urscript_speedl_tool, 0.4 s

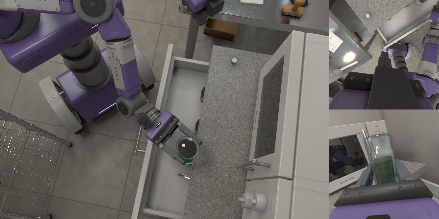R 66 808 100, 74 -17 -65, -64 11 -76, 60. L 90 669 417, 0 100 0, -83 0 -56, 0. Camera 1040, 0 97 26, 100 0 0

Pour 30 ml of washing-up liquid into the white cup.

speedl(in_tool([0.005, -0.024, 0.001, 0.03, 0.01, -0.23]), a=5) # right
rq_move(119) # right
speedl(in_tool([0.000, 0.000, 0.000, 0.00, 0.00, 0.00]), a=5) # left
rq_move(255) # left
